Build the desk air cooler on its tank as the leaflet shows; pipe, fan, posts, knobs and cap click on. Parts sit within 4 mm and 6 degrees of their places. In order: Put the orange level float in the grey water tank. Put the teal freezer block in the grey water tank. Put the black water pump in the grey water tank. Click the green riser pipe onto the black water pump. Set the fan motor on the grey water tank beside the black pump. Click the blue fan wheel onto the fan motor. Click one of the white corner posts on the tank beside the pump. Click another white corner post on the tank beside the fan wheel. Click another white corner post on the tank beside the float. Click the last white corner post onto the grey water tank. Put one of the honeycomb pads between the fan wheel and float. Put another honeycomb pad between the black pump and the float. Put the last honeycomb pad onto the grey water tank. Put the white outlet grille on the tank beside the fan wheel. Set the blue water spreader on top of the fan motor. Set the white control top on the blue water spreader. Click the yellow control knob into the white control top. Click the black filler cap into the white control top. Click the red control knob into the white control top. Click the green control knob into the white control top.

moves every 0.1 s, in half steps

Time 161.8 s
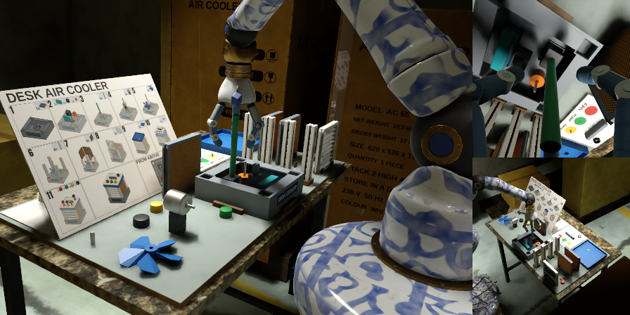C519 R504574492500600502414499551066t500458646i535520647m465520646e535476423

R500436500
R500436500
R500436500
R498438495
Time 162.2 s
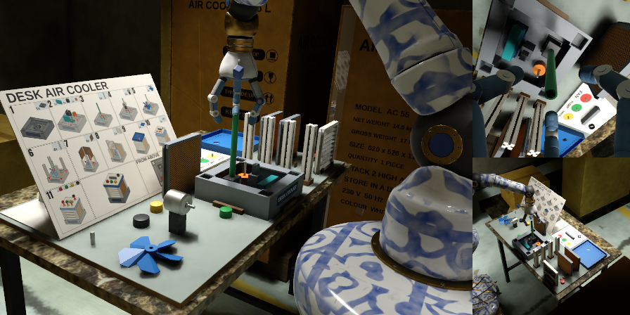C519 R504560492500600502414499551070t500457646i537522647m463522647e538472420

R490442481500496500500
R474468450500488500500
R457498418498480499500
R446522402498472499500
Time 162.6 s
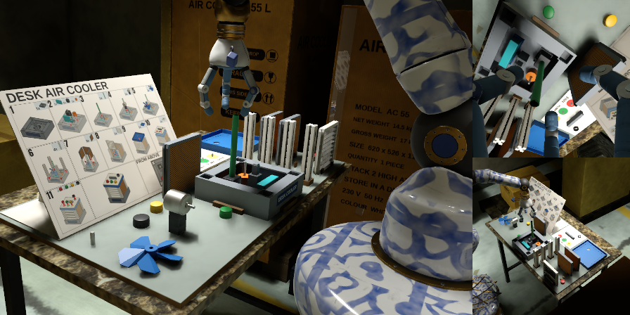C519 R497553479499600502409499541070t500457646i537522647m463522647e539467412

R442536396498466499500
R443542394496466499500
R445544395496466499500
R447552400498466499500
